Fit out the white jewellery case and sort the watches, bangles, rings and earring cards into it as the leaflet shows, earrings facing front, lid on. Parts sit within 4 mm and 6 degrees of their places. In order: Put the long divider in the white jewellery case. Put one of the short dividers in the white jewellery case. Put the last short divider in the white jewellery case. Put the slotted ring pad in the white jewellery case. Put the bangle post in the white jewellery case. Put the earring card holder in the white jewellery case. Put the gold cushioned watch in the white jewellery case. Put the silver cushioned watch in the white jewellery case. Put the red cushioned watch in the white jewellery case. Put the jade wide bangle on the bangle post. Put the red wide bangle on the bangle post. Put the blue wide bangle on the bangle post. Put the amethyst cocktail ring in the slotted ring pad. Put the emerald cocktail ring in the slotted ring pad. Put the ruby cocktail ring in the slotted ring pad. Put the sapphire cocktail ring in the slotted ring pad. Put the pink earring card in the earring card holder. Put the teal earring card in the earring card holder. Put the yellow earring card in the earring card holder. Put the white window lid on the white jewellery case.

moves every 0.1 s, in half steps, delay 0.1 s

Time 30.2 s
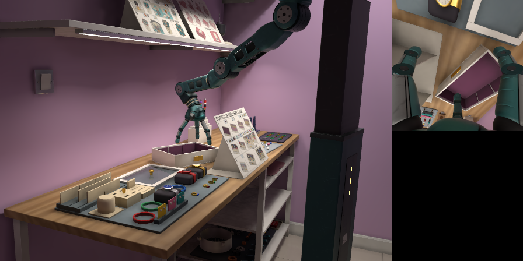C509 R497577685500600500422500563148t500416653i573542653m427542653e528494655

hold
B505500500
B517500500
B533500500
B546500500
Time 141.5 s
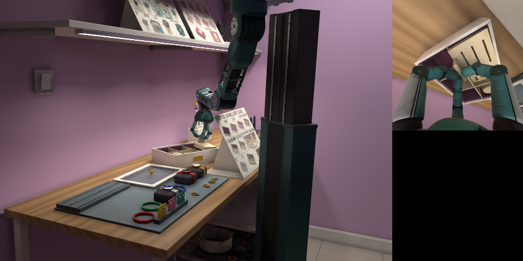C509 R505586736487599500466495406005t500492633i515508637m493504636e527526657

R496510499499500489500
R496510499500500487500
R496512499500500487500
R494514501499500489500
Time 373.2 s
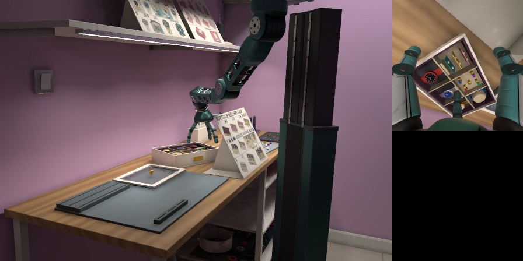C509 R510585729507599493466496406147t500418653i571541653m429541653e530516658

R475474470502490501500t500510500i491495500m510494500
R457488450502486501500t500506500i491495500m509495500
R439498433502482501500t500505500i491495500m510494500
R428500425502478501500t500504500i491495500m510494500
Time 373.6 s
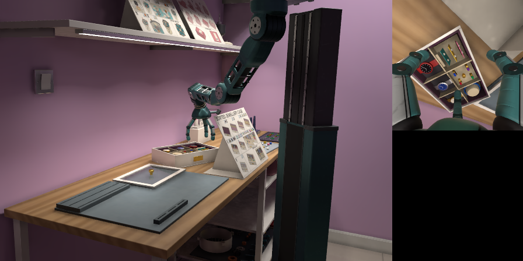C509 R505581723507600494471497404123t500431653i561535653m440535653e530521653

R425502423500474503500t500506500i491495500m510495500
R426502421500472503500t500507500i491495500m510494500
R427502420500470503500t500508500i491495500m510494500
R428502418500470503500t500508500i491495500m510494500
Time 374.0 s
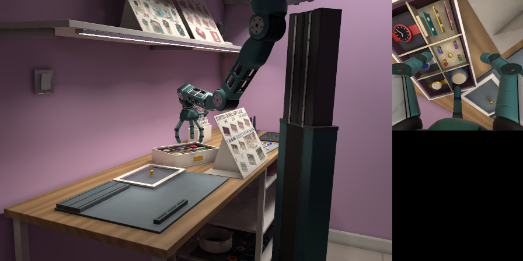C509 R488581705507600497492498400098t500439653i548528653m453527653e526527639

R432502416499470504500t500508500i490494498m510494495
R437502412499470504500t500508500i490494494m510494490
R441502410499470504500t500508500i490494489m510494486
R445502408500470503500t500511496i489494485m510494488
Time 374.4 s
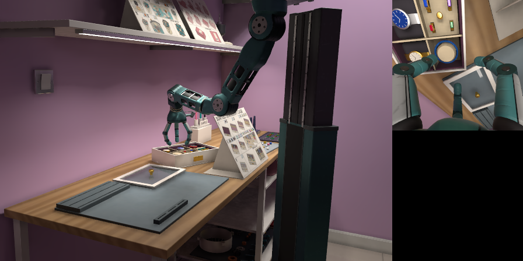C509 R473581687505600499514499401071t500449653i536521649m467519646e525531629

R449502406500472503500t500512491i490494489m509495493
R450500404498472503500t500512488i492495494m503498497
R453502404498472503500t500512487i497498498m503498499
R454504405499474504500t500511492i498499500
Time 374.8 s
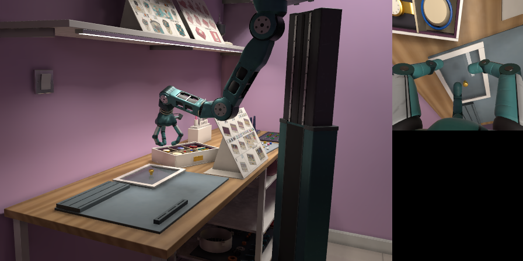C509 R464581670503600500532499405047t500462645i525515637m475514637e525533622

R456516406498476503500t500507497i499500500m501500500
R459532413498476503500t500500503i492495496m507496496
R468558434498478503500t500493504i499500500m501500500
R480576459499482502500t500499499
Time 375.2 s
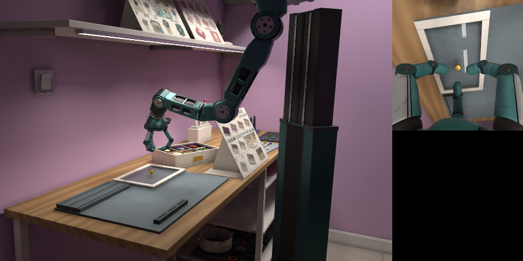C509 R453586648501600500551500414035t500471639i520512635m479512635e525534614

R489572480499486502500t500506496i501501501m499500501
R496554495t500506497i502501501m499501501
R500528500500496503500
hold
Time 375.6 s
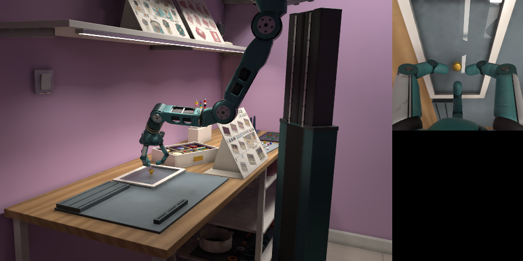C509 R451599644501600500558500419035t500473637i522513636m478513636e525534613

R500500500
hold
hold
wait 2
R500500503
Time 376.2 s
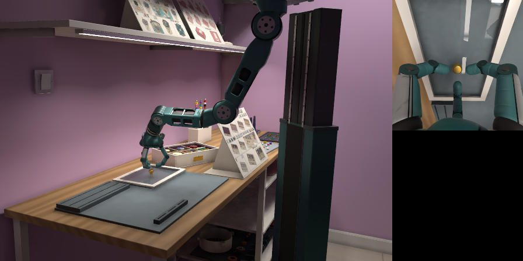C509 R451600644500600500559500419036t500473637i523513636m478513636e525534613

hold
R500500500
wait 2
R498514499
R498526496498502499500
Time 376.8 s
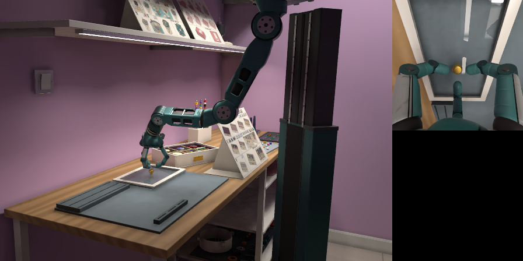C509 R451600645499600500559500419036t500473637i523513636m478513636e525534613

R498528496
R498524499
hold
R500504500
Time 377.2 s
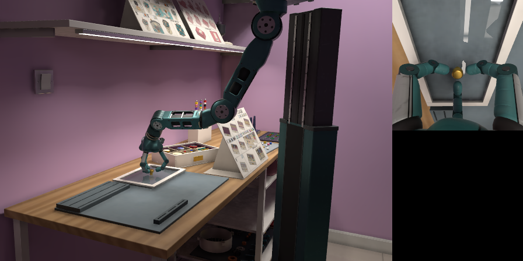C509 R451605644500600499558499419036t500473637i523513636m478513636e523533614

R500500500
hold
Rt500503499i498499500m502499500
Rt500508499i493496500m507496500
Rt500512500i490494500m510494500
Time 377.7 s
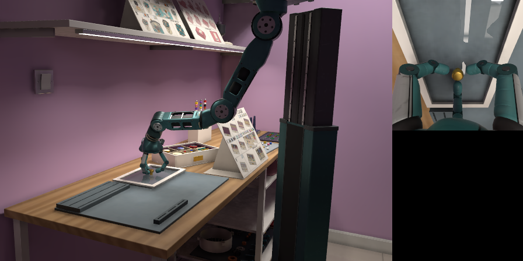C509 R451606644500600499558500418034t500475637i522513636m478512636e523533614

Rt500510500i489494500m510494500
Rt500507500i495497500m505497500
Rt500498499i499499499m501500499
Rt500505494i489494491m510494492
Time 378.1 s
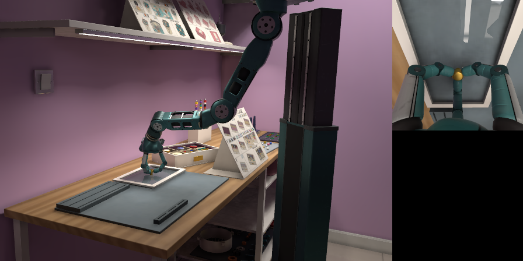C509 R451606644500600500558500418017t500484638i515509638m486508638e523533614

Rt500513488i480488481m519489482
Rt500518485i475486475m524486476
Rt500516488i478487479m521488480
Rt500512493i482489486m517490487
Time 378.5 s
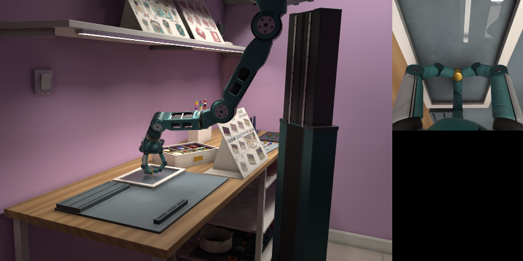C509 R451606644500600499558499418014t500484635i514508635m488507635e523533614

Rt500511493i483490487m516491487
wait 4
R500496500
hold
hold
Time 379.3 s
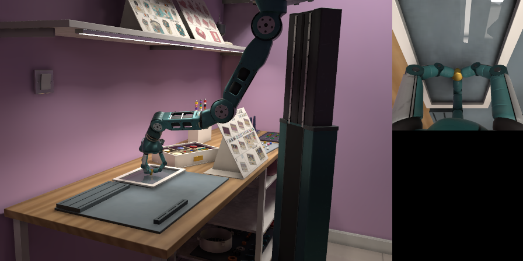C509 R451606644500600499558500418014t500484635i514508636m488507635e523533614

R500498500
hold
R500488500
R500470500
R502448501500502500500i483489486m516490487
R502426504500504500500t500512492i482488485m517489486
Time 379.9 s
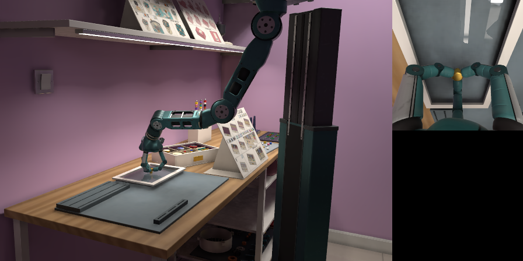C509 R451602644500600500558500418014t500484635i514508636m488507635e524534613

R507414517500508500500t500514490i480487482m519488483
R519412540500512500500t500516489i478486479m521487480
R529428564500514500500t500517488i477485478m522486479
R537452587500514497500i477485478m522486479
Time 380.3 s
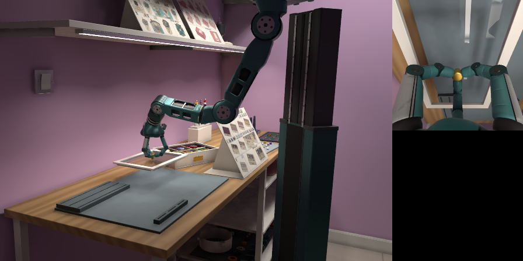C509 R453585650499600500552500415014t500484635i513508635m488507635e525534616

R543476599500514497500t500516488i477485478m522486479
R545490603500514500500i478485478m522486479
R545498603500516500500i478485478m522486478
R545498603500516500500i478485478m522486478
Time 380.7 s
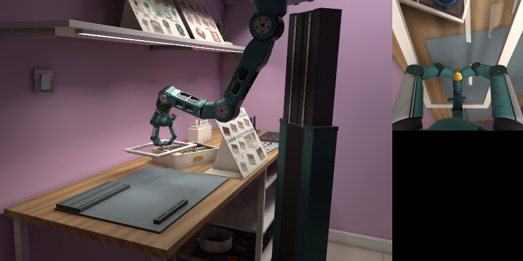C509 R462581670500600499543499410014t500484635i513508635m488507635e527533624

R547498601501516498500i478485478m522486478
R547498601503516500500i478485478m521486478
R548498602502516501500i478485478m521486478
R545496603502516501500i478485478m521486478
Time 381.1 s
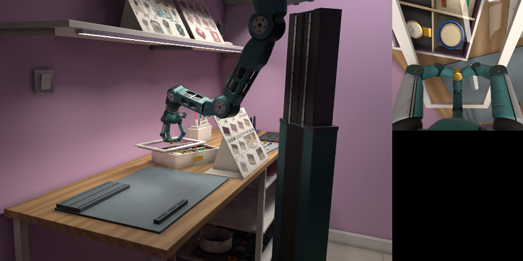C509 R471581689500600499534499406014t500484635i513508635m488507635e527531631

R545496603500514500500i478485478m521486478
R547496601501514498500i478485478m521486478
R542502593501512498500i478485478m521486478
R535512576502510501500i478485478m521486478
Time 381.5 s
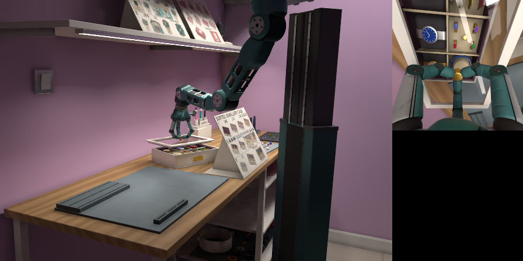C509 R482581713500600499522499402014t500484635i513508635m488507635e526523646

R523526550502508501500i478485478m521486478
R512538525i478485478m521486478
R503532507i478485478m521486478
R500516497i478485478m521486478
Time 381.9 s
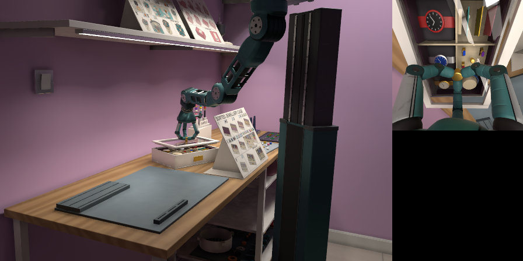C509 R486588723500600498517498402014t500484635i513508635m488507635e526519652

Ri478484478m521486478
Ri478484478m521486478
Ri478484478m521486478
R500498500500502500500i478484478m521485478
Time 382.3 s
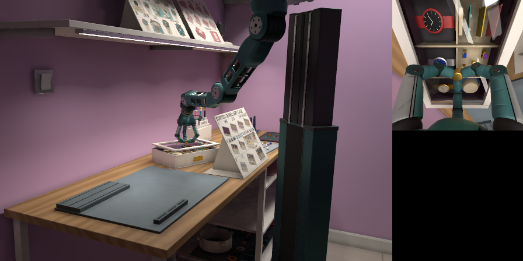C509 R486589722500600499518499402014t500484635i513508635m488507635e526519652

Ri478484478m521485478
Ri478484478m521485478
Ri478484478m521485478
Ri478484478m521485478
Ri478484478m521485478
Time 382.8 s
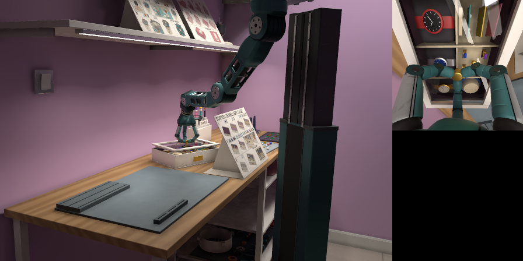C509 R486589723500600499517499401014t500484635i513508635m488507635e526519652

R498498499500498500500i478484478m521485478
R497500498498496499500i478484478m521485478
R497500498496496499500i478484478m521485478
R497500498496498499500i478484478m521485478
R501502498i478484478m521485478
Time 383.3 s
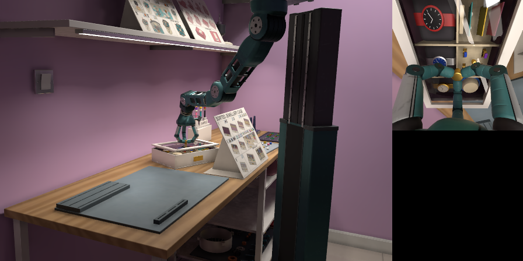C509 R485589722501600497519497402014t500484635i513508635m488507635e525518653

R501504498i478484478m521485478
R502504501i478484478m521485478
R500502503i478484478m521485478
R501500506i478484478m521485478
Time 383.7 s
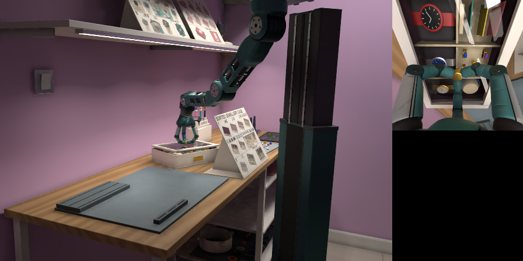C509 R485591722501600497519496402014t500484635i513508635m488507635e525517654

R501498506i478484478m521485478
R501498506i478484478m521485478
R500502503503500502500i478484478m521485478
R500504500506500502500i478484478m521485478
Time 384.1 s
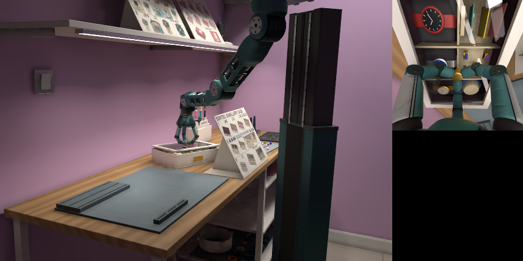C509 R486591723501600496519496402014t500484635i513508635m488507635e524516655

R500506500507500500500i478484478m521485478
R498506499i479484478m521485478
R500506497i479484478m521485478
R500504497i478484478m521485478
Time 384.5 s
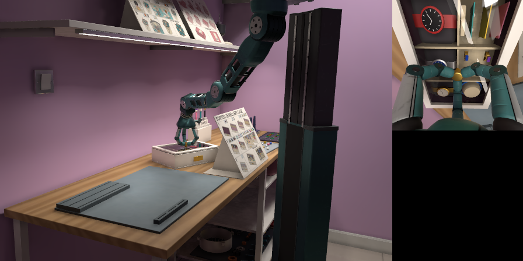C509 R486593723500600500519500402014t500484635i513508635m488507635e525518653

R500502497i479484478m521485478
Ri479484478m521485478
Ri479484478m521485478
Ri479484478m521485478
R500502500t500509494i488490490m512491490
Rt500500501i499500500m501500500
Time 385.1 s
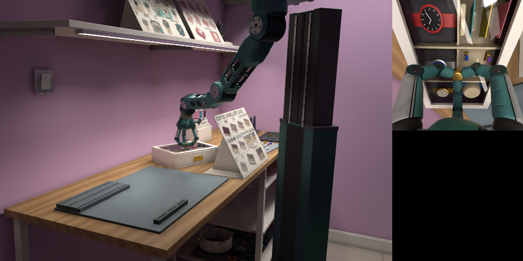C509 R486593723500600500519500402014t500484635i514508635m488507635e525518653

Rt500499500i500500501m500500501
Rt500498500i501500500m499500500
Rt500498499i501500499m499501499
Rt500498499i501501499m498501499
Rt500493501i506503500m492504500
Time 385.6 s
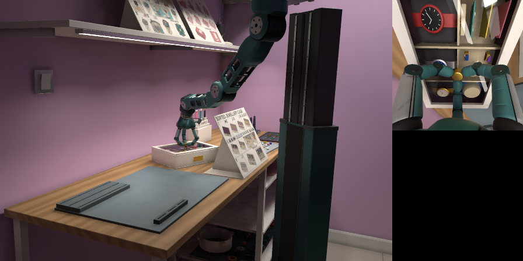C509 R485593723500600500519500402019t500481635i516509636m486508636e525518653

Rt500494501i507504500m491505501
Rt500497501i505503500m494503501
hold
Ri500500501
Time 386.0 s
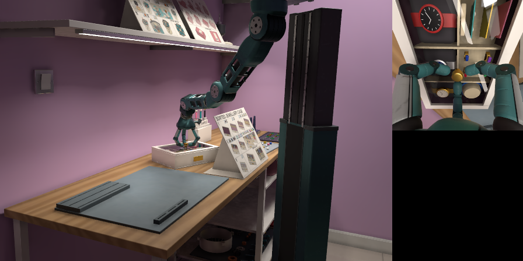C509 R486593723500600500519500402033t500476636i522513636m478512636e525518653

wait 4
R501500498
hold
hold
R500500500
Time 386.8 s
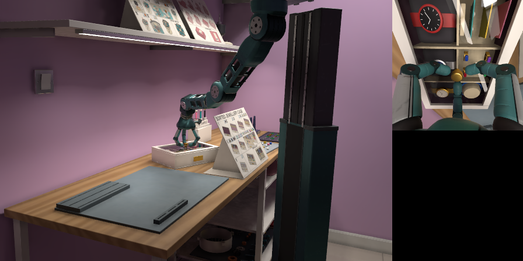C509 R486593722500600500519500402033t500476636i522512637m478512636e525518653

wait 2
R500480500t500494500i505503499m495503500
R498458496t500489504i510506505m491505505
R491446481t500488507i511506508m489506508
R484448464
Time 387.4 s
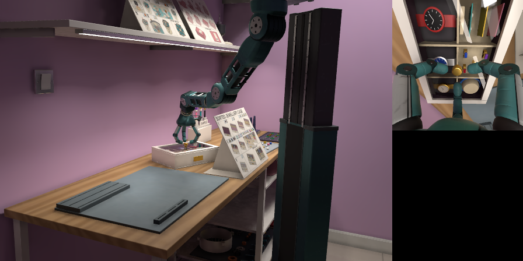C509 R485586721500600500519500402051t500466640i530517641m471517641e526521650

R471458443
R463470428
R460476418
R460476418
